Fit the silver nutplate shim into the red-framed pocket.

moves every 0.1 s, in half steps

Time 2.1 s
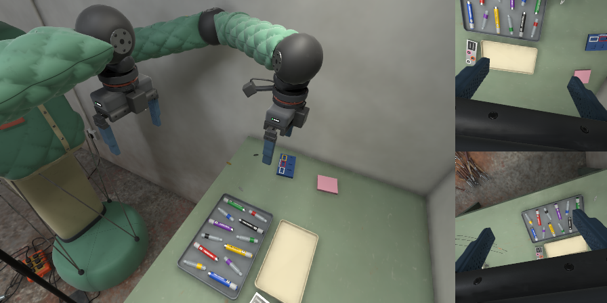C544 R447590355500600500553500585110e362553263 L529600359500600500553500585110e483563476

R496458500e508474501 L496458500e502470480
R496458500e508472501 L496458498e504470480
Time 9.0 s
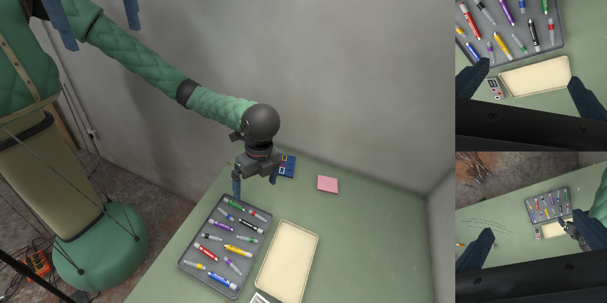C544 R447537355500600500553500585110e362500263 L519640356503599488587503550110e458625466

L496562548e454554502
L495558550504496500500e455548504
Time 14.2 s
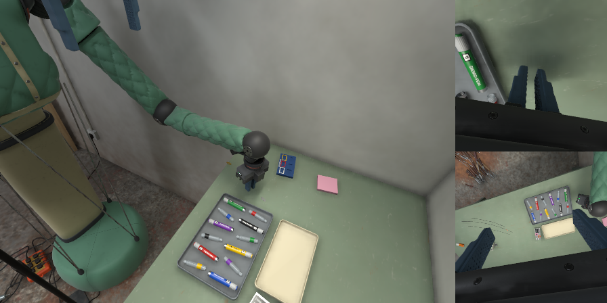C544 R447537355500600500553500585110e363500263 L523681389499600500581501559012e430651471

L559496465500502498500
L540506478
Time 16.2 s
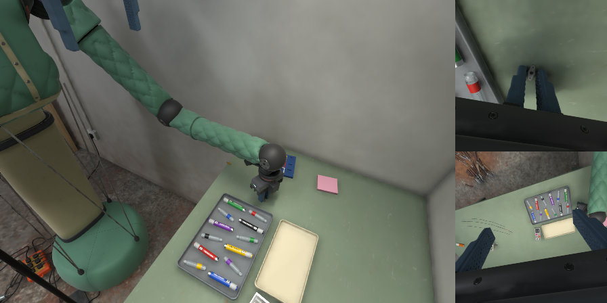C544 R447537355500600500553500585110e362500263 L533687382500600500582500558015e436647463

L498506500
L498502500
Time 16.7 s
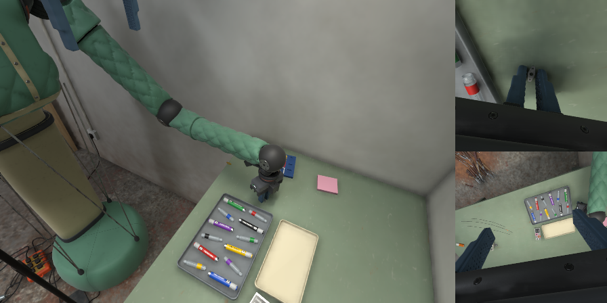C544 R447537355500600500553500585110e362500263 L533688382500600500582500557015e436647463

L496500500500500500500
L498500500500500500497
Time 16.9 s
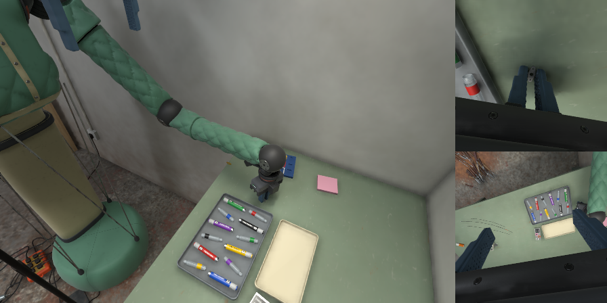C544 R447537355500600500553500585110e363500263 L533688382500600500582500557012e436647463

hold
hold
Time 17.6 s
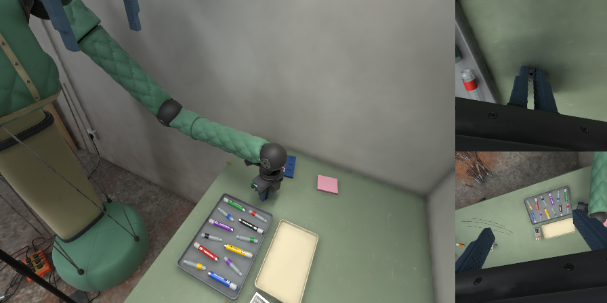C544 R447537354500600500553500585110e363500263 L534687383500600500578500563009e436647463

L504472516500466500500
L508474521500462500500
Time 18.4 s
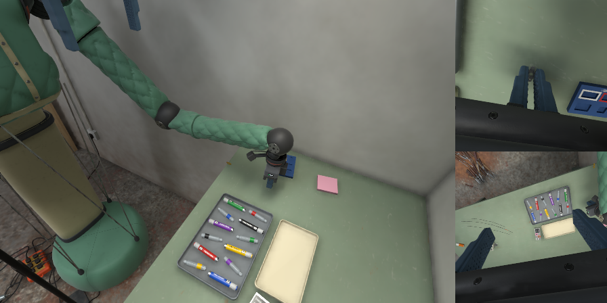C544 R447537355500600500553500585110e362500263 L540681393500600499534501594009e434648461

L514492527502462500500
L513492529502462500500
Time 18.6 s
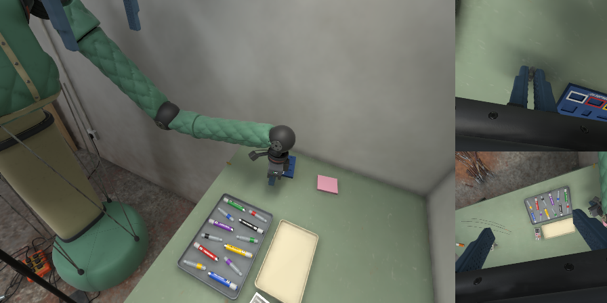C544 R447537355500600500553500585110e362500263 L542680397500600500516500599009e433648460

L514492527500462500500
L514494527500462500500
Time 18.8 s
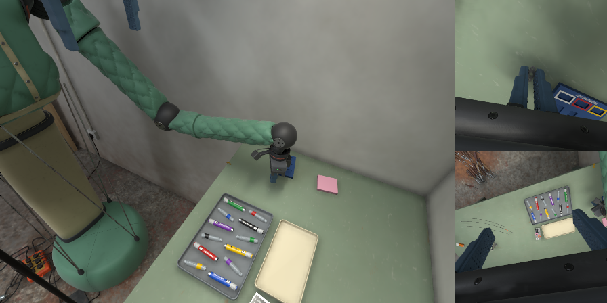C544 R447537355500600500553500585110e362500263 L544680400499600499502501600009e433648459

L512494527500462500500
L512494525500462498500
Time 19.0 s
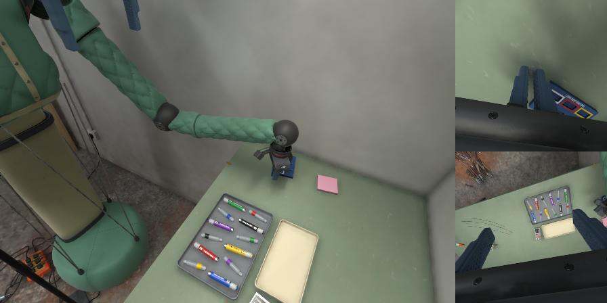C544 R447537355500600500553500585110e362500263 L545680403499600499491501600009e433648458

L514496527502462498500
L514496527502462500500
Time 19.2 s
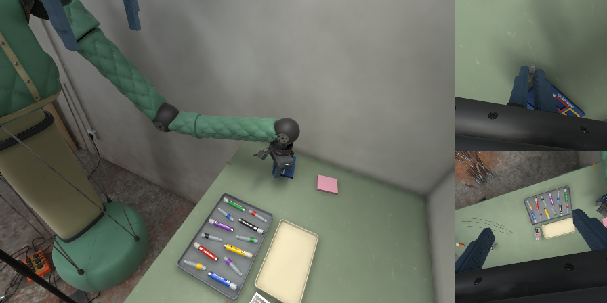C544 R447537355500600500553500585110e362500263 L547680406500600500473500596009e433648457

L514496527500462500500
L514496527500462500500
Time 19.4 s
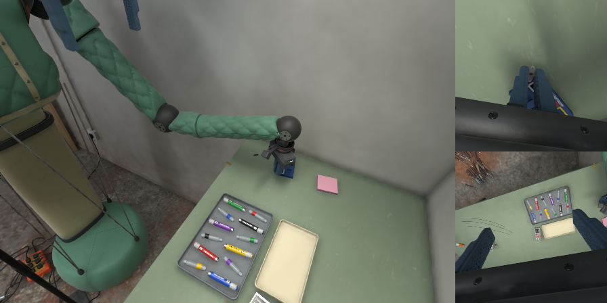C544 R447537355500600500553500585110e362500263 L549680409500600500459500591009e433648456

L514496527500462500500
L514498527500462498500
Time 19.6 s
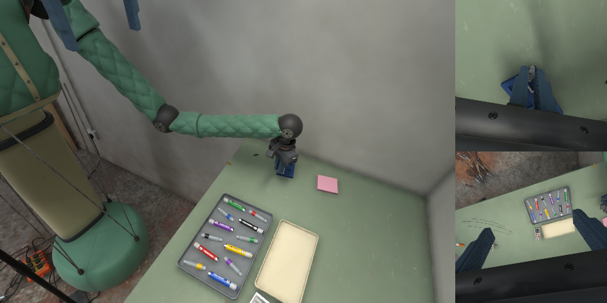C544 R447537355500600500553500585110e362500263 L551680412499600499447500585009e433648455

L514498527500462498500
L514498527502460500500
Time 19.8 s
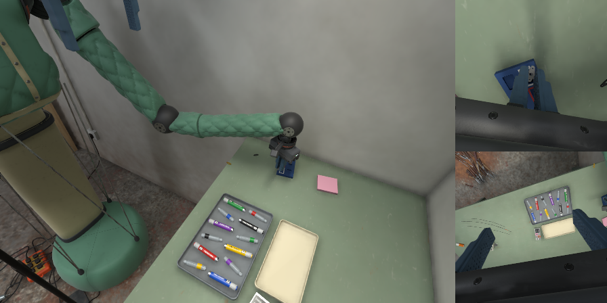C544 R447537355500600500553500585110e362500263 L553680415500600499435500576009e433648454

L514498527502462500500
L514502527500462500500
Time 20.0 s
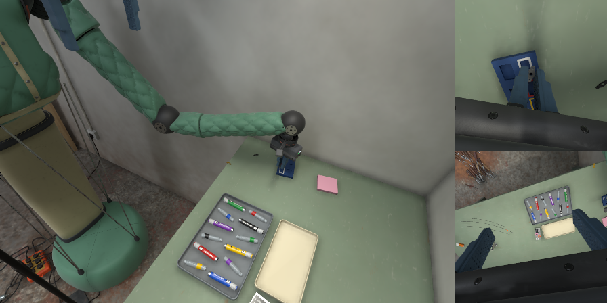C544 R447537355500600500553500585110e362500263 L554681418500600500425500566009e434647452

L512502527500462500500
L512502527500460498500
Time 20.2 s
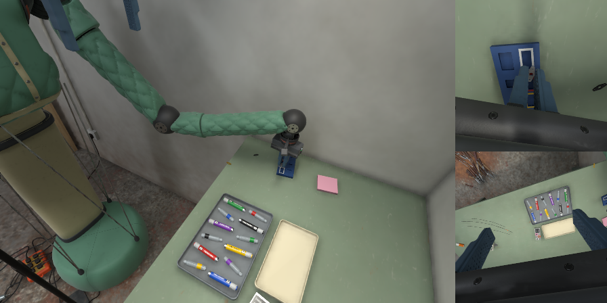C544 R447537355500600500553500585110e362500263 L556681421499600499416500554009e434647451

L512504525500464498500
L510506521500470500500
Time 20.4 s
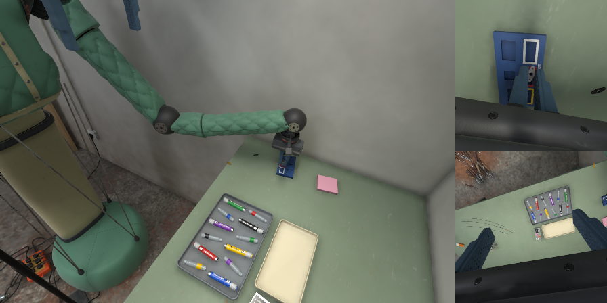C544 R447537355500600500553500585110e362500263 L558682424500600499409500542009e434646450

L506504517502476500500
L505502513502482500500
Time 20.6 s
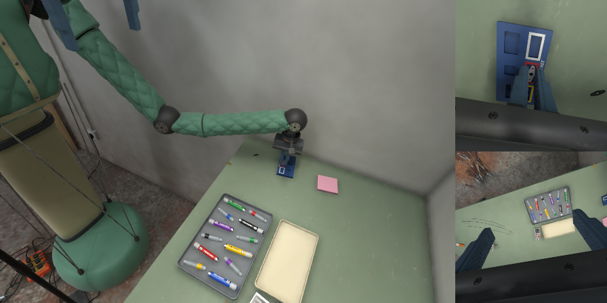C544 R447537355500600500553500585110e362500263 L559683426499600500406500534009e435646450

L503502508500488500500
hold
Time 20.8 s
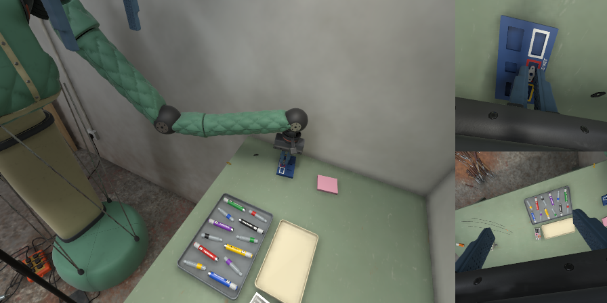C544 R447537355500600500553500585110e362500263 L559684426499600500405499531009e435645449

hold
hold
hold
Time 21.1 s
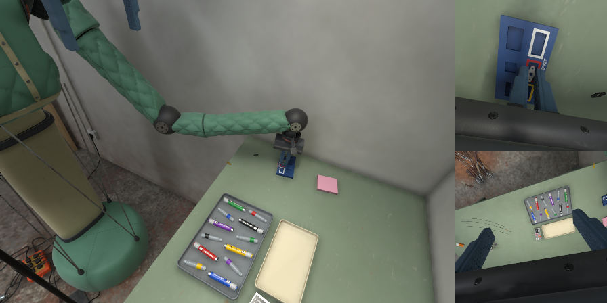C544 R447537355500600500553500585110e362500263 L559684427499600500405500531009e435645449

L496500502500498498500
L496504502
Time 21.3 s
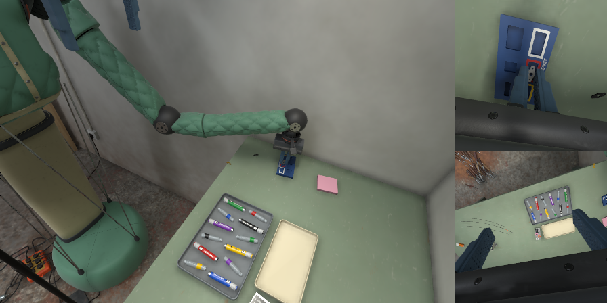C544 R447537355500600500553500585110e362500263 L559685427500600500405500530009e435646449

L496504500
L498500500
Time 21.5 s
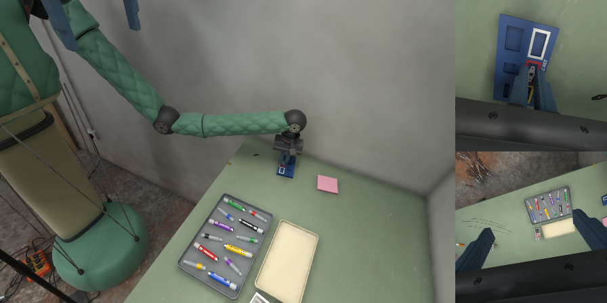C544 R447537355500600500553500585110e362500263 L559685427500600500405500530009e434646449

L496498500
hold
hold
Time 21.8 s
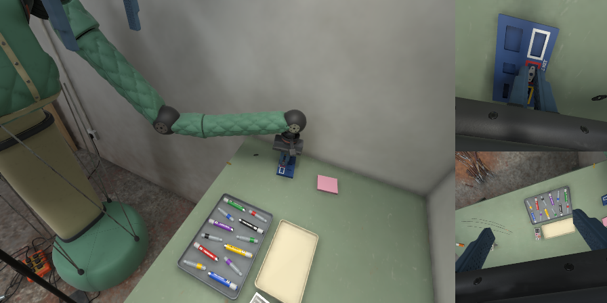C544 R447537355500600500553500585110e362500263 L559686427500600500405500530009e434646449

L498496500
L498496500500500500506
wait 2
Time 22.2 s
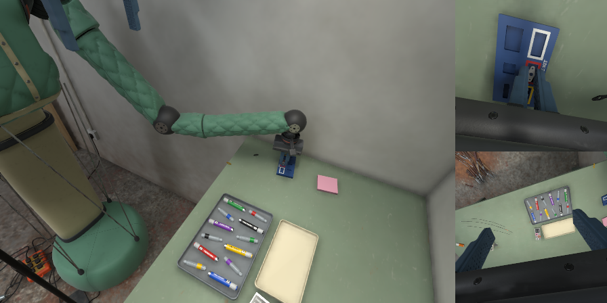C544 R447537355500600500553500585110e362500263 L559686427500600500405500530009e434646449

hold
L496492500
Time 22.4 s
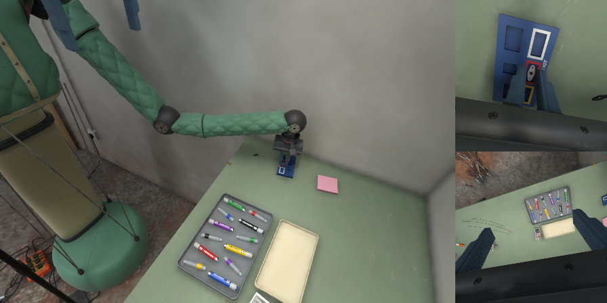C544 R447537355500600500553500585110e362500263 L559686427500600500405500530015e434646449

L496480498
L496462496
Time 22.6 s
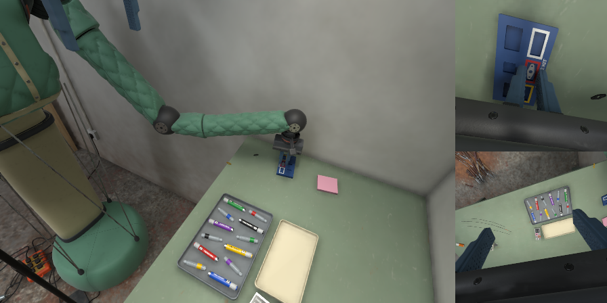C544 R447537355500600500553500585110e362500263 L559684427500600500405500530015e434646449

L493432489
L488410483500500500520
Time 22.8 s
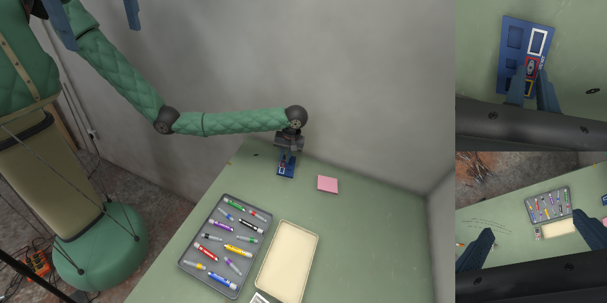C544 R447537355500600500553500585110e362500263 L558678426500600500405500530015e435645448

L484412474
L482436474
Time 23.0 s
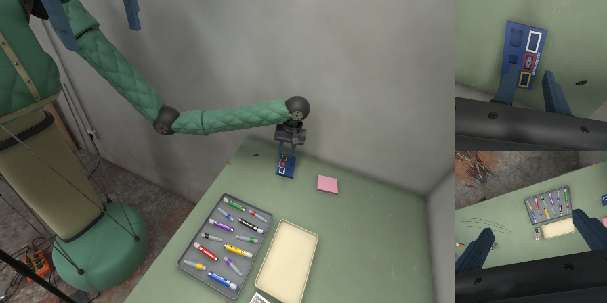C544 R447537355500600500553500585110e362500263 L557668423500600500405500530035e436644446

L488464483
hold
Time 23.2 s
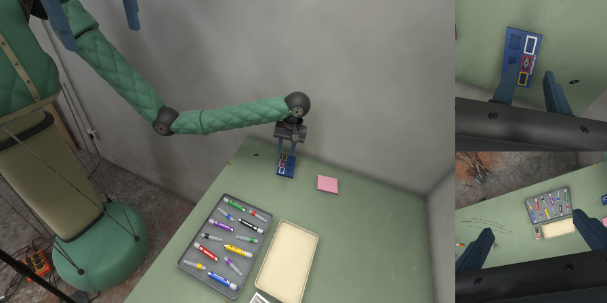C544 R447537354500600500553500585110e362500263 L556664421500600500405500530035e436644445

L498496500
hold
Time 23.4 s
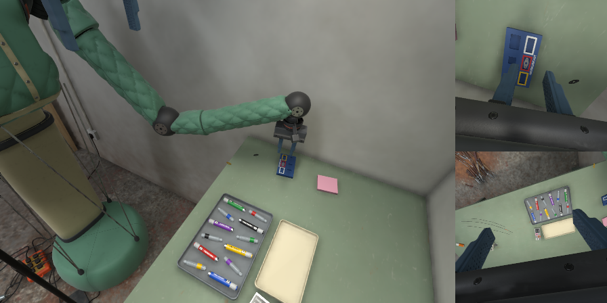C544 R447537355500600500553500585110e363500263 L556664421500600500405500530035e436644445

hold
hold
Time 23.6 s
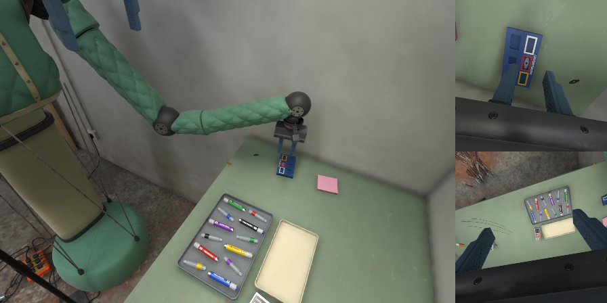C544 R447537355500600500553500585110e362500263 L556664421500600500405500530035e436644445

hold
hold
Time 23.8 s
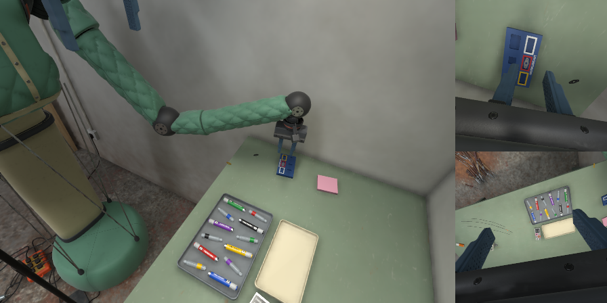C544 R447537354500600500553500585110e362500263 L556664421500600500405500530035e436644445

hold
L496496500
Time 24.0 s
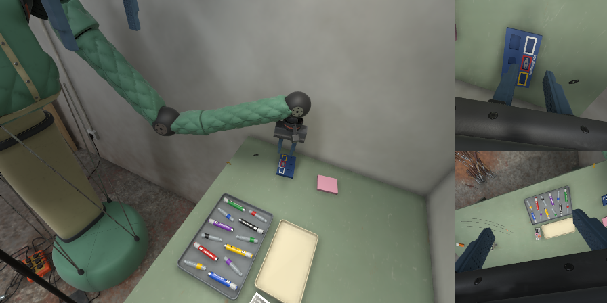C544 R447537354500600500553500585110e362500263 L556664421500600500405500530035e436644445

hold
hold
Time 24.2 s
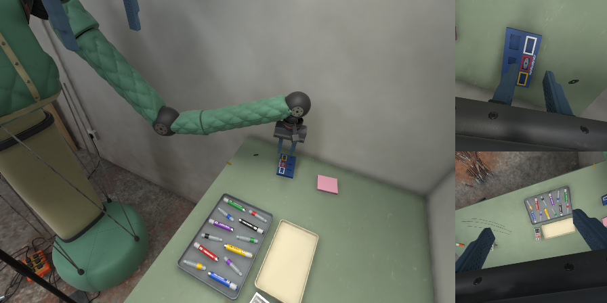C544 R447537355500600500553500585110e362500263 L556664421500600500405500530035e436644445

hold
hold
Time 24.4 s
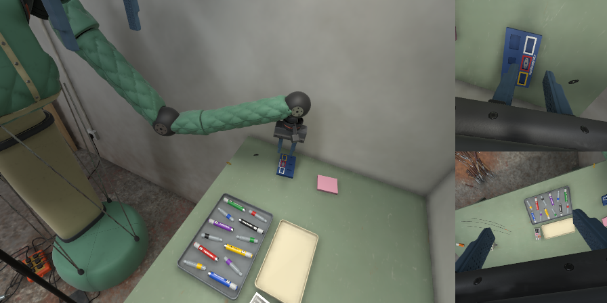C544 R447537355500600500553500585110e362500263 L556664421500600500405500530035e436644445

hold
hold
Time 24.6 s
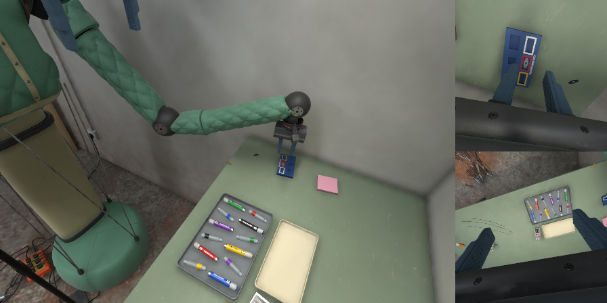C544 R447537355500600500553500585110e362500263 L556664421500600500405500530035e436644445

hold
hold
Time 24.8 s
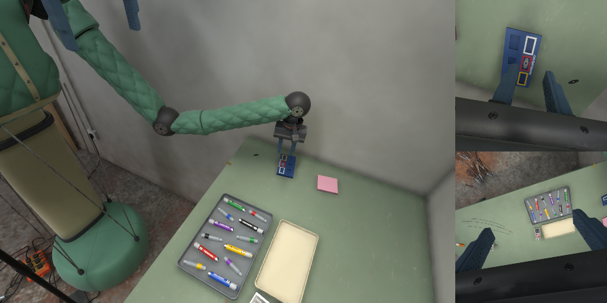C544 R447537355500600500553500585110e362500263 L556664421500600500405500530035e436644445

done
